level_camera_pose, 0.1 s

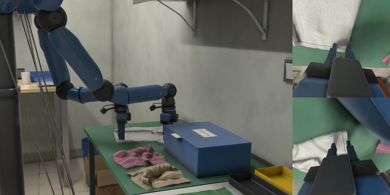R 106 500 1703, 0 100 0, -39 0 -92, 34. L -120 504 1731, 0 100 1, 16 1 -99, 31. Base. Camera 1334, 0 18 98, 100 0 0
R526625676500600500461500408034 L470626683500600501516501401031 B500500500

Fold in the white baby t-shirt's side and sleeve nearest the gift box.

R527625676500600500460500408034 L470626683500600500516500401031
